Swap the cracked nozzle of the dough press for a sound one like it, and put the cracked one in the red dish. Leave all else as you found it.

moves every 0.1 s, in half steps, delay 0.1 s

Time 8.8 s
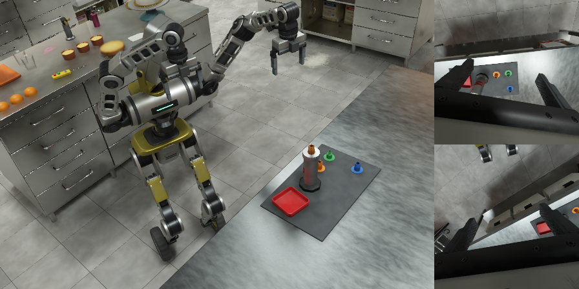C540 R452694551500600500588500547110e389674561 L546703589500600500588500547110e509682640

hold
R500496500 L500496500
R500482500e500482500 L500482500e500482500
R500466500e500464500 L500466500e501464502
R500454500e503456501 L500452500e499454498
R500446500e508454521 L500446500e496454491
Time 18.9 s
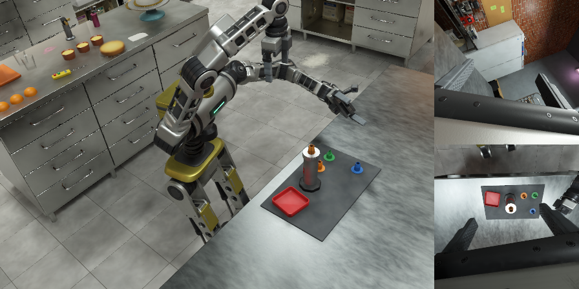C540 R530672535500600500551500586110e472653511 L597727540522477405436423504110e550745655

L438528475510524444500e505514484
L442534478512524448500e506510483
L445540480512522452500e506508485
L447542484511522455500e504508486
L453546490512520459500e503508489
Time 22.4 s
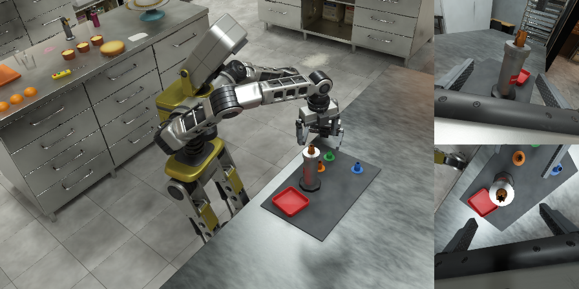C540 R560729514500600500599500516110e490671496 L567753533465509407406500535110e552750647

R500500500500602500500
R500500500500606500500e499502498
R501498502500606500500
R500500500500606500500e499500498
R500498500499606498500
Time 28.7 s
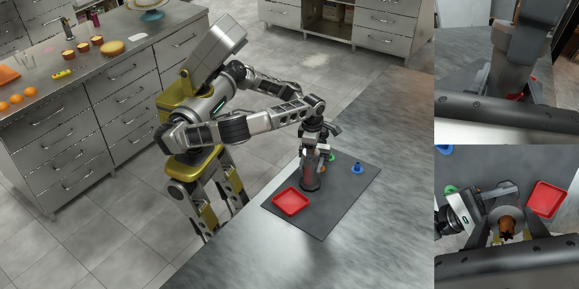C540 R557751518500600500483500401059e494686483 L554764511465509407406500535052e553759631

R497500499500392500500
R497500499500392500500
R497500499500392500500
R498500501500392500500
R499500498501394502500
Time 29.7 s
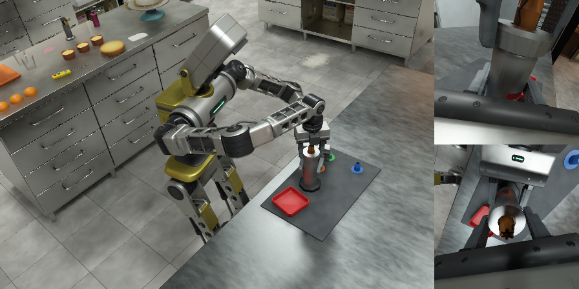C540 R556751518500600500597500526059e495695479 L554764511465509407406500535052e553759631

R499500498500394500500
R500500500500394500500
R500500500500392500500
R500500500500392500500
R500500500500396500500e500502500
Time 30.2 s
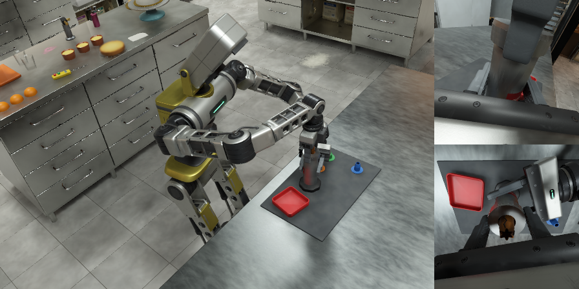C540 R556751518500600500531500595059e496699478 L554764511465509407406500535052e553759631

R500500500500422500500
R500500500500458500510
R500500500500520500500
R500500500500576500500
R500500500500604500500
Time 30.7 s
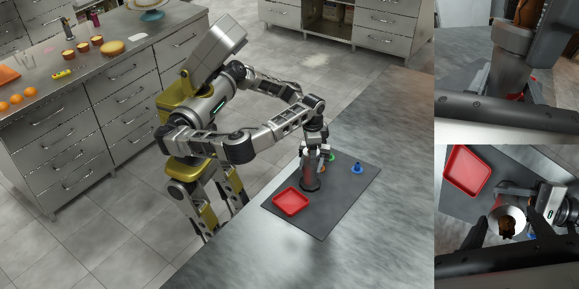C540 R556751518500600500521500598069e496698478 L554764511465509407406500535052e553759631

R500500500500608500500
R500500500500608500500
R500500500500610500500
R500498500500610500500
R500500500500608500500e496482505
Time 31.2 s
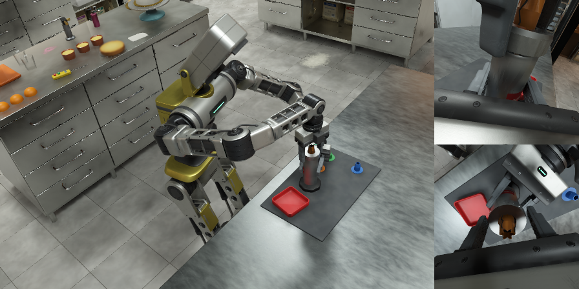C540 R556751518500600500594500534069e496696479 L554764511465509407406500535052e553759631

R501500502500608500500
R500500500500608500500
R500500500500608500500
R500500500500610500500
R500500500500610500500e495478507
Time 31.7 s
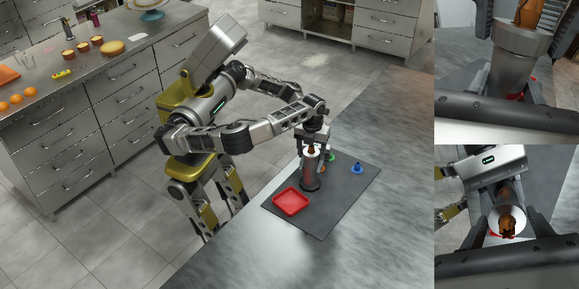C540 R556751518500600500579500438069e495692480 L554764511465509407406500535052e553759631

R500500500500608500500
R500500500500608500500
R500500500500608500500
R500500500500608500500
R500500500500608500500
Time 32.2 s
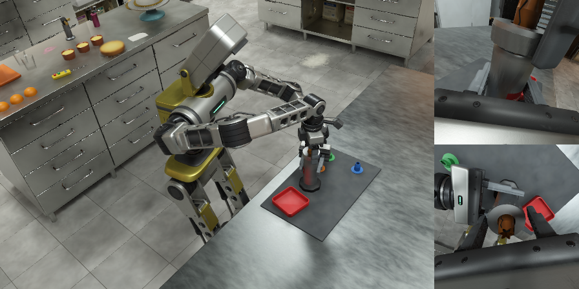C540 R556751518500600500490500401069e494687483 L554764511465509407406500535052e553759631

R500500500498608501500
R500498500498610501500e495474519
R500500500500610500500
R500500500500608500500
R500500500500608500500
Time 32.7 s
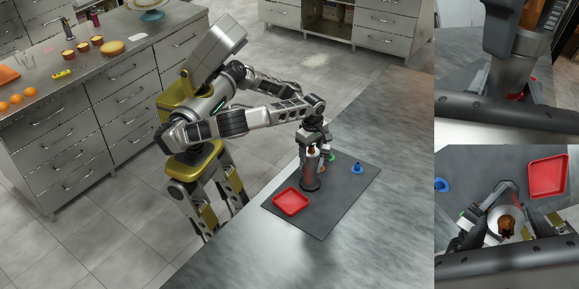C540 R556751518500600500410500456069e493681487 L554764511465509407406500535052e553759631

R500500500500604500500
R500500500500578500500
R500500500500550500500
R500498500500524500500
R500500500500508500500
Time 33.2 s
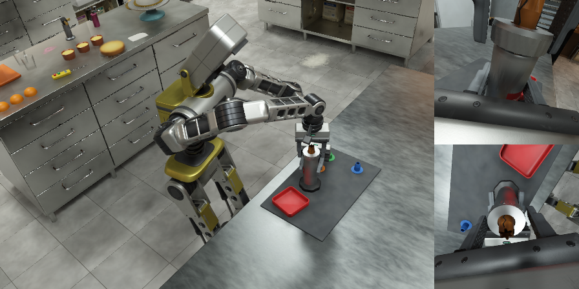C540 R556751518500600500401500517069e492678490 L554764511465509407406500535052e553759631

hold
hold
R500500500500454500460
R498500501500410500460
R499500498500392500460
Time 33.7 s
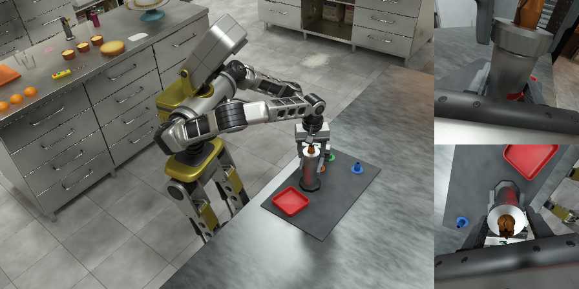C540 R556751518500600500401500485059e493680488 L554764511465509407406500535052e553759631

R499500498500390500490e504516486
R499500498500392500490
R500500500500392500490
R500500500500392500500
R500500500500392500500
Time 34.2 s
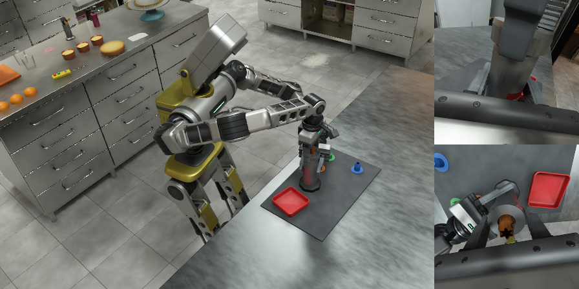C540 R556751518500600500460500408059e494685484 L554764511465509407406500535052e553759631

R500500500500390500500
R500500500500390500500
R500500500500392500500
R500500500500392500500e501512493
R498500501500390500500
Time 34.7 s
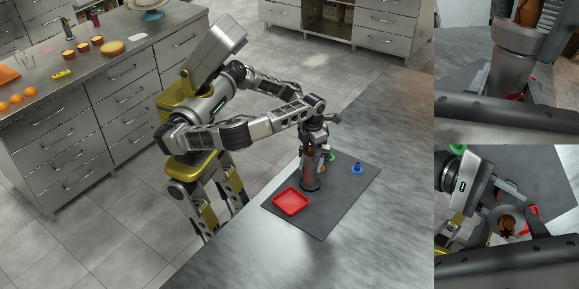C540 R556750518500600500556500417059e495690481 L554764511465509407406500535052e553759631

R498500501500390500500
R500500500500392500500
R500500500501392502500
R500500500501392502500
R498500501500390500500
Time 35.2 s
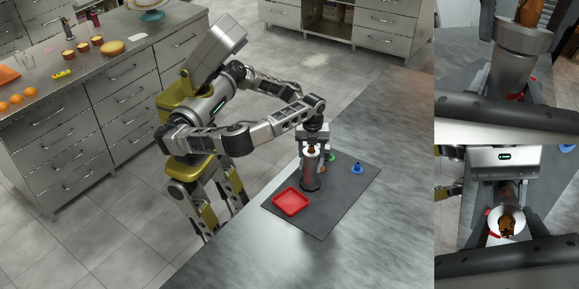C540 R556750518500600500600500504059e496695479 L554764511465509407406500535052e553759631

R498500501500390500500e501508497
R498500501501392502500
R498500501501392502500
R498500501501390502500
R498500501500390500500
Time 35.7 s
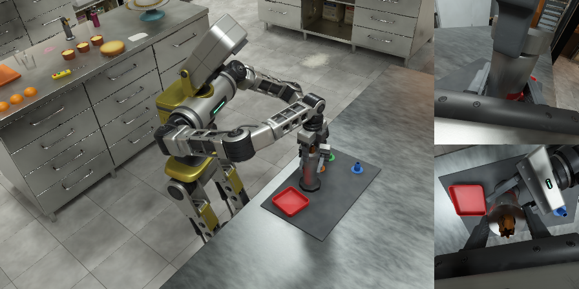C540 R556750518500600500550500587059e496698478 L554764511465509407406500535052e553759632

R498500501500396500500
R500500500500420500500
R500500500501456502510
R500500500500520500500
R498500501500578500500e497484502
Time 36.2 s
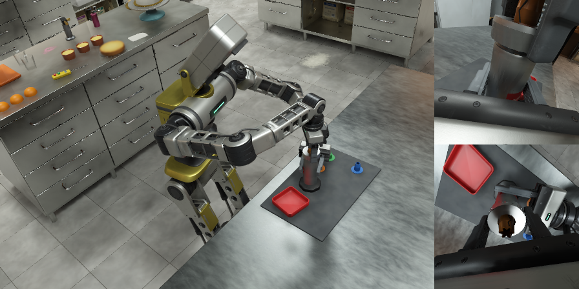C540 R556750518500600500503500600069e496700478 L554764511465509407406500535052e553759631

R499500498500604500500
R500500500500608500500
R500500500500610500500
R500500500500610500500
R500500500500608500500
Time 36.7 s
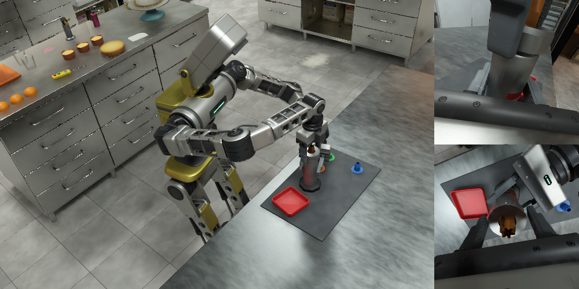C540 R556750518500600500586500552069e496696479 L554764511465509407406500535052e553759631

R500500500500608500500
R500500500500608500500e497480506
R501500502500608500500
R500498500500610500500
R500500500500610500500
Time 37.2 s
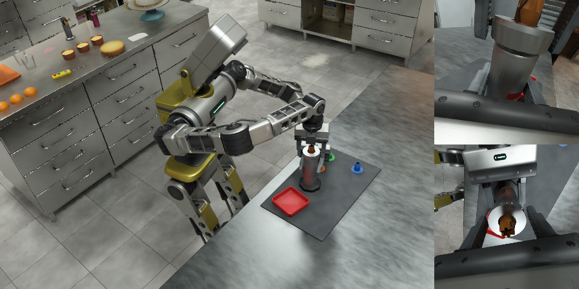C540 R556750518500600500589500455069e495692480 L554764511465509407406500535052e553759631

R500500500500608500500
R500500500500608500500
R500500500500608500500
R500500500500608500500e495476512
R500500500500608500500
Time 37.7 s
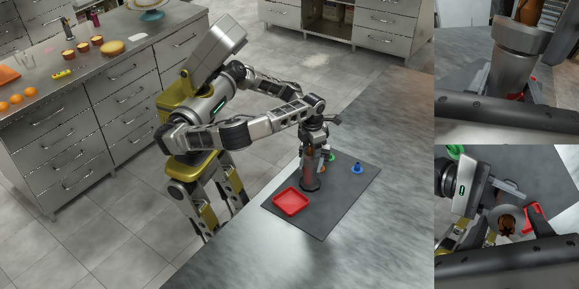C540 R556750518500600500510500400069e494688482 L554764511465509407406500535052e553759631

R500498500498610501500
R500500500498610501500
R500500500500608500500
R500500500500608500500
R500500500500608500500
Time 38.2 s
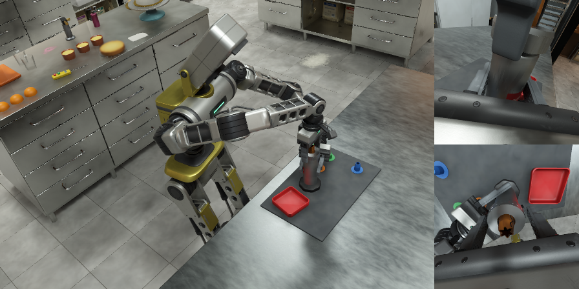C540 R556750518500600500421500439069e493683485 L554764511465509407406500535052e553759631

R500500500500608500500
R500500500500604500500e496474521
R500500500500580500500
R500500500500550500500
R499500498500524500500
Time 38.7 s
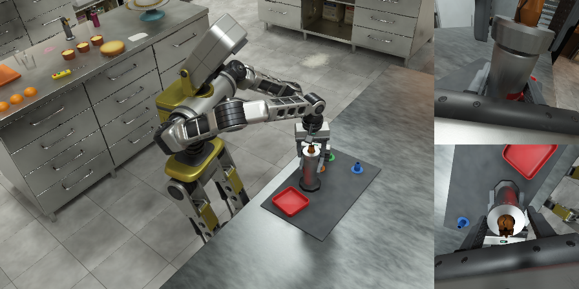C540 R556750518500600500401500514069e492678489 L554764511465509407406500535052e553759631

hold
hold
R500500500500454500460
R500500500500410500460
R500500500500392500460
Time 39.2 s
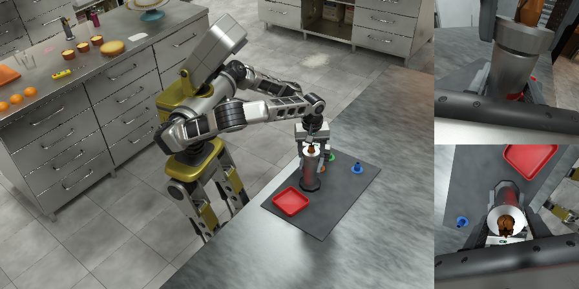C540 R556750518500600500401500485059e492679488 L554764511465509407406500535052e553759631

R498500501500392500490
R500500500500392500490
R500500500500390500490
R500500500500390500500
R498500501500392500500
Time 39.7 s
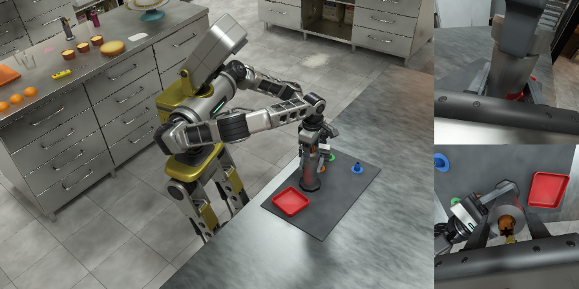C540 R556750518500600500460500408059e494686483 L554764511465509407406500535052e553759631

R498500501500392500500e502514492
R500500500500392500500
R500500500500390500500
R499500498500390500500
R497500499500392500500
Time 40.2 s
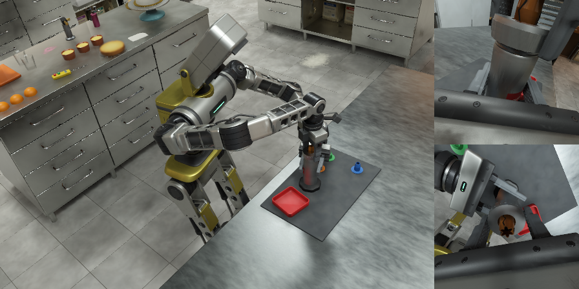C540 R556750518500600500557500418059e495690481 L554764511465509407406500535052e553759631

R500500500500392500500
R500500500500392500500e503512496
R500500500500390500500
R499500498500390500500
R499500498500392500500
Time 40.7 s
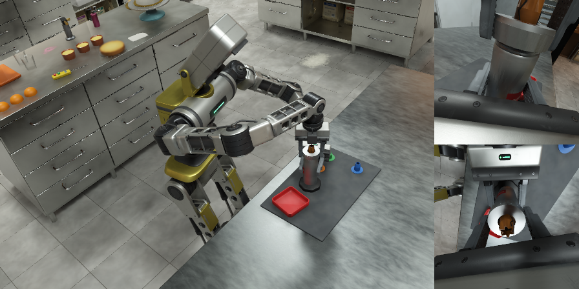C540 R556750518500600500600500504059e495694479 L554764511465509407406500535052e553759631

R500500500500392500500
R500500500500390500500
R500500500500390500500e504508500
R500500500501392502500
R500500500500392500500
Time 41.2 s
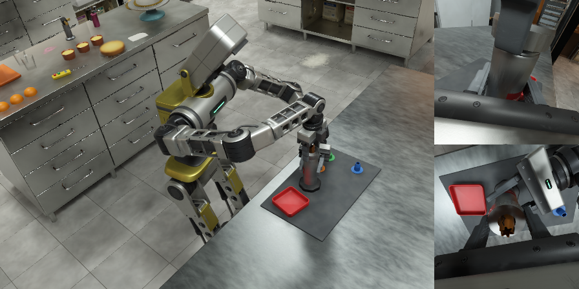C540 R556750518500600500550500587059e496698478 L554764511465509407406500535052e553759631

R500500500500396500500
R500500500500420500500
R500500500500456500510
R500500500500520500500
R500500500500578500500
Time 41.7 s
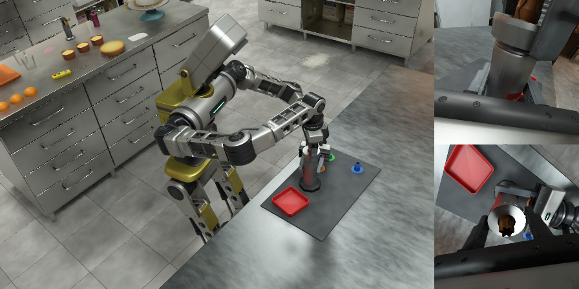C540 R556750518500600500503500600069e496700478 L554764511465509407406500535052e553759631

R500500500500604500500e497484502
R500500500500608500500
R500500500500608500500
R500500500500610500500
R500500500500610500500
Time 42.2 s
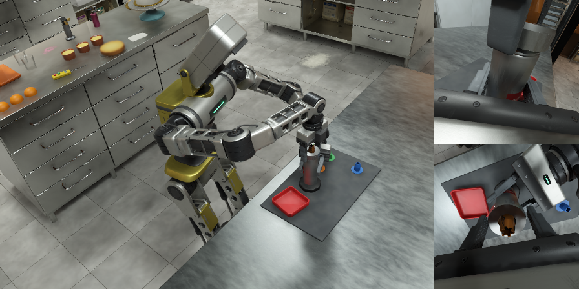C540 R556750518500600500585500552069e496696479 L554764511465509407406500535052e553759631

R500500500500608500500e496482505
R500500500500608500500
R500500500500608500500
R500500500500608500500
R500500500500610500500
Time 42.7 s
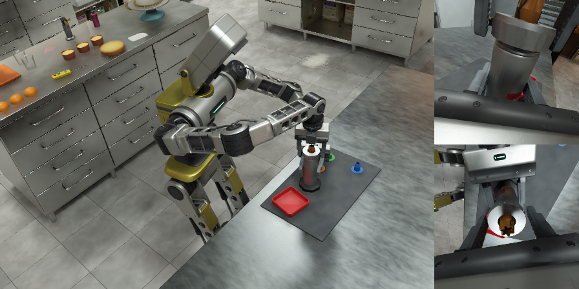C540 R556750518500600500590500456069e495692480 L554764511465509407406500535052e553759631

R500500500500610500500
R500500500500608500500e496478509
R500500500500608500500
R500498500500608500500
R500500500500608500500
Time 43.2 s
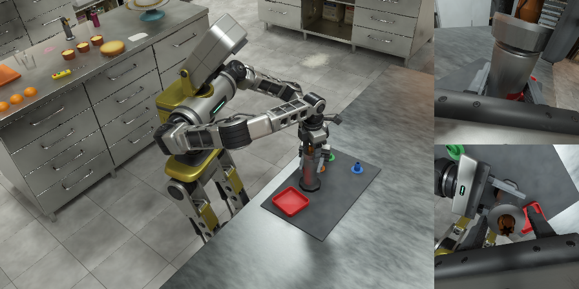C540 R556750518500600501510501400069e494688482 L554764511465509407406500535052e553759631

R500500500498608501500
R500500500498608501500
R500500500500610500500
R500500500500610500500e494476515
R500500500500608500500
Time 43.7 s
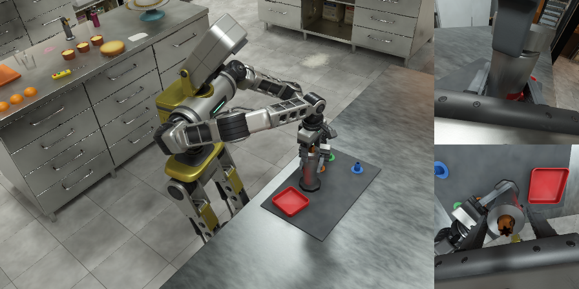C540 R556750518500600500421500439069e493683485 L554764511465509407406500535052e553759631

R500500500500608500500
R500500500500604500500
R500500500498580501500
R500500500498550501500
R500500500500524500500
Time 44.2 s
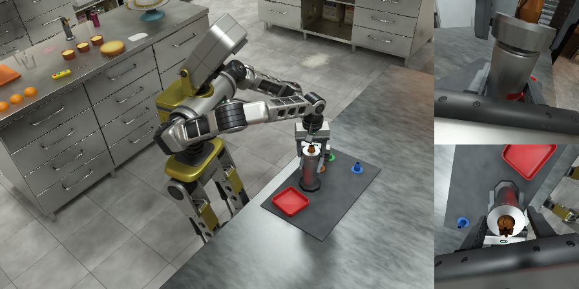C540 R556750518500600500401500514069e492678489 L554764511465509407406500535052e553759631

hold
hold
hold
R500500500500454500460
R500500500500410500460
R500500500500392500460
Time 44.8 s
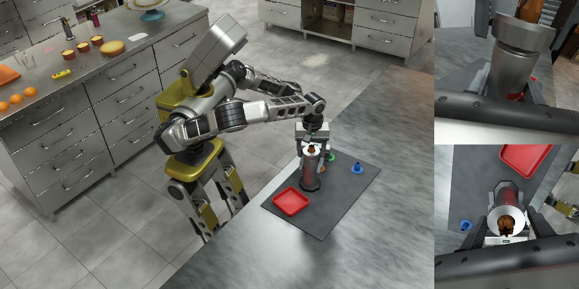C540 R556750518500600500400500495058e493680487 L554764511465509407406500535052e553759631

R500500500500392500490
R500500500500392500490e502516487
R500500500500392500490
R498500501500390500500
R498500501500390500500
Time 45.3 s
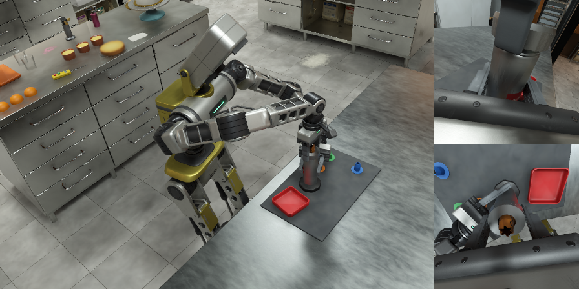C540 R556749518500600500451500413058e494685483 L554764511465509407406500535052e553759631

R498500501501392502500
R500500500501392502500
R500500500501390502500
R497500499500390500500e501512493
R497500499502392499500
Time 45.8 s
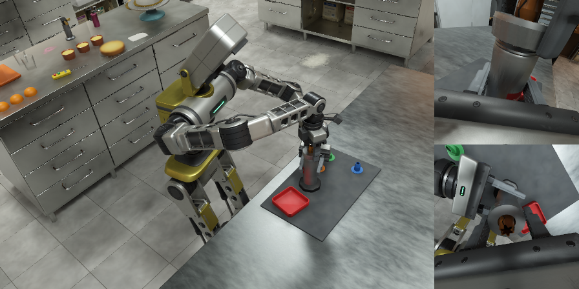C540 R556749518500600499548500412058e495690481 L554764511465509407406500535052e553759631

R500500500501392502500
R500498500501392502500
R498498501501392502500
R497498499501390502500
R498496501501390502500
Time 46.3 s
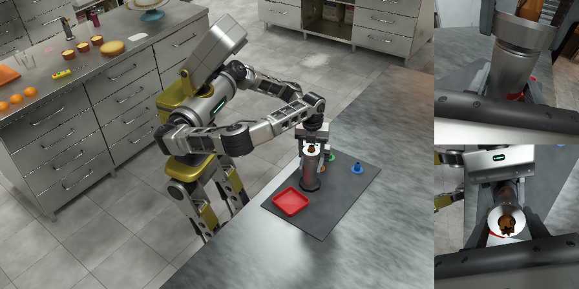C540 R556749518500600500600500493058e495695479 L554764511465509407406500535052e553759631

R500496500501392502500e502506499
R498496501500392500500
R498494501500390500500
R498494501498390501500
R500498500498392501500
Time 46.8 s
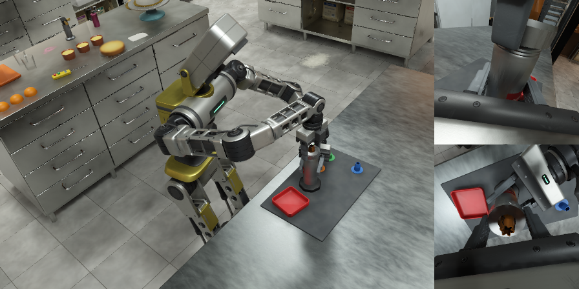C540 R556748518500600500558500581058e496697478 L554764511465509407406500535052e553759631

R500500500500396500500
R500498500500420500500
R500498500500450500500
R500498500500476500500
R500500500
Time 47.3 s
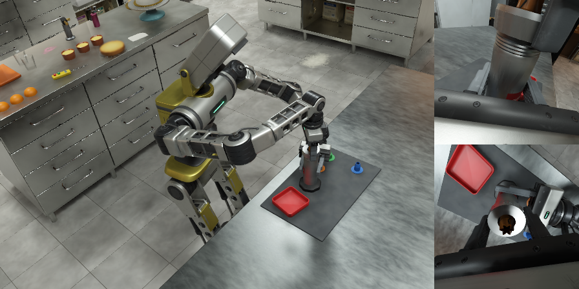C540 R556748518500600500491500600058e496700478 L554764511465509407406500535052e553759631

hold
hold
R500494500
R500488500
R500474500
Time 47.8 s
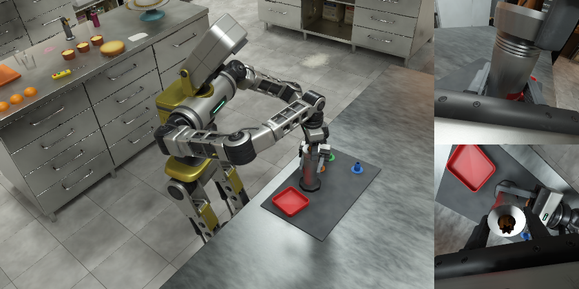C540 R556747518500600500490500599058e496699478 L554764511465509407406500535052e553759631

R499462498 L500500500500500500528
R493454492500502500500
R484452484500504500500 L501500502
R470462466500508500500 L503496510502500499500
R455474452500512500500e457482455 L508492523506498499500
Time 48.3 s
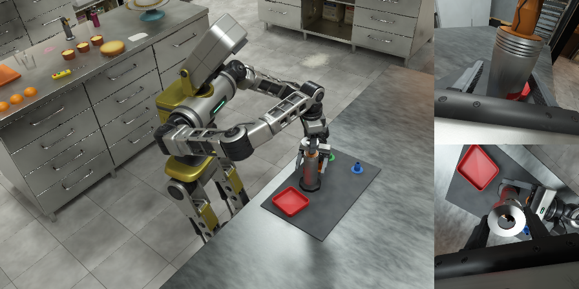C540 R553736514500600500493500600058e493694476 L554764512465509407406500535080e553759632

R443486438501516502500e443488443 L515486540512494498500
R436496430501520502500 L523480554517492497500
R432502428500520500500 L524474555521492497500
R432502428498520501500 L517470548526490497500
R431500426498520501500 L507466528531488494500
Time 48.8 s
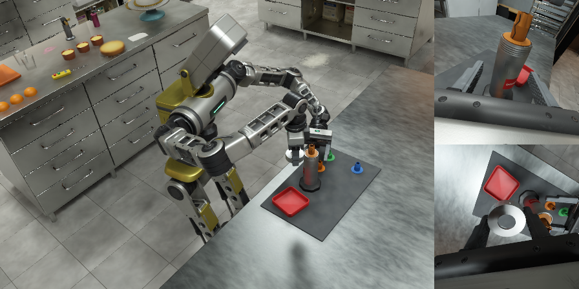C540 R536734496500600500510500599058e475694459 L559758524472526407404497528080e556743645

R431502426501520502500 L500462512534488495500
R433502425501518502500 L497460499532486496500
R435502429500518500500e420510467 L495462496533486498500
R443500438498518501500e426506475 L493460495535486497500
R450500448498514501500 L493458495534486495500
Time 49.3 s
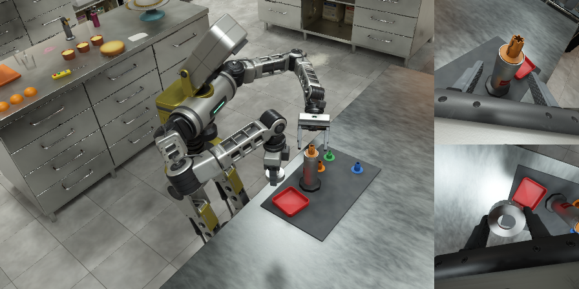C540 R518735477500600500527500596058e454697449 L558748525485554417401495515080e562723642

R465502462501510502500 L495460496534484495500
R477500476500506500500 L496460497535484497500
R490500490 L495460498535486497500
L495460498534486495500
L493462499529488495500
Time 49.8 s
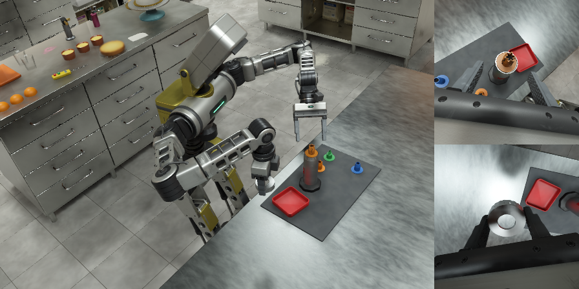C540 R513735471500600500532500595058e447699447 L557737525498578437400497499080e566708629

L493468499526490497500
L496478500520492498500
L497486499512494498500
hold
hold
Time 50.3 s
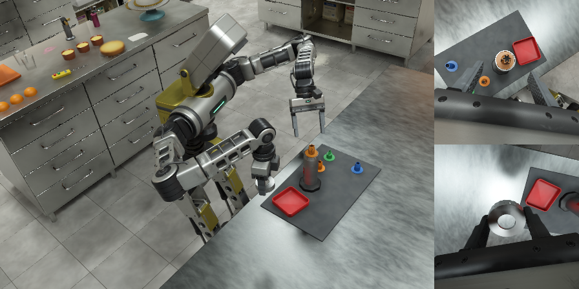C540 R513735471500600500532500595058e447699447 L556731524504587450400500492080e565700621

hold
L502508495
L502520487500500500466e501502493
L503534477e503508485
L503544473500502500500e504514479
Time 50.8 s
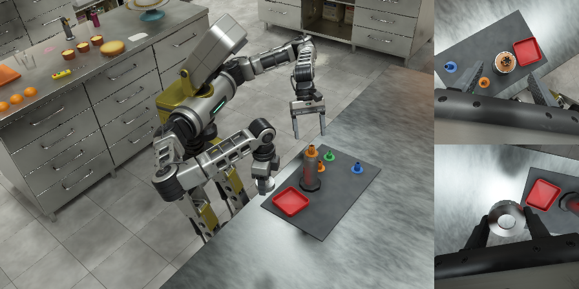C540 R513735471500600500532500595058e447699447 L556735522504587450400500492050e566701619

L501546472
L502540476
L502528483
L501516490
L501506497
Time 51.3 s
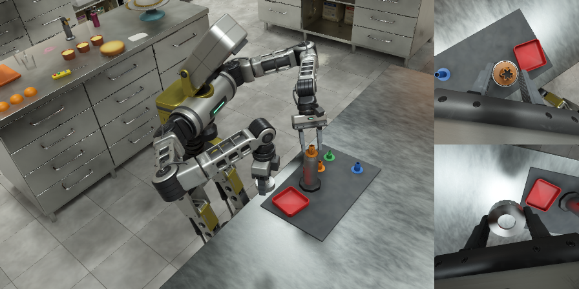C540 R513735471500600500532500595058e447699447 L557745516503587450400500493046e566704615

hold
L500500500500500500471
hold
hold
hold
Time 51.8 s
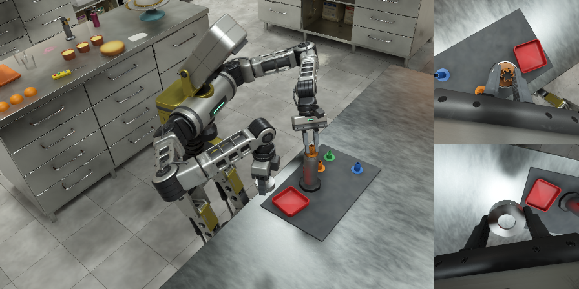C540 R513735471500600500532500595058e447699447 L557745516503587450400500493021e566704614

L500498500
L500492500
L499486498500498500500
L492480493500494500500
L484478484500486500500
L472482470500478500500
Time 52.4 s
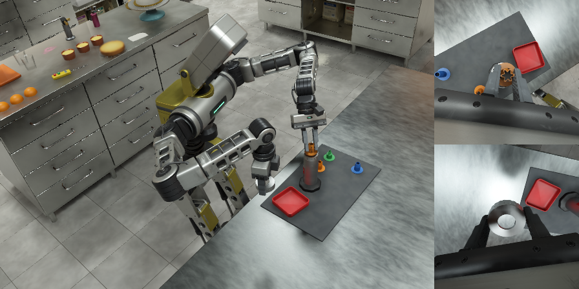C540 R513735471500600500532500595058e447699447 L555741515506587450401500488021e566701612

L462488461500470500500
L458498457500466500500
L457504455500464500500
L461520460500462500500
L468534467498460501500
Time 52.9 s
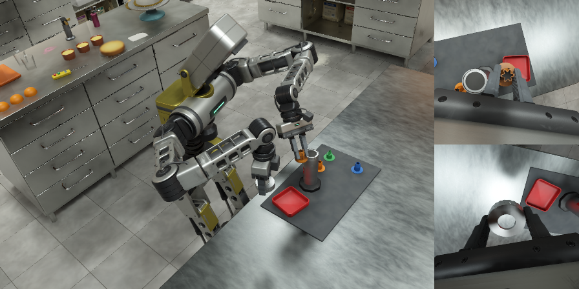C540 R513735471500600500532500595058e447699447 L545741503521587455409500458021e561695595

L478550478498460501500
L484560484500462500500
L488568486500462500500
L489568488500462500500
L487570489500462500500e476522445
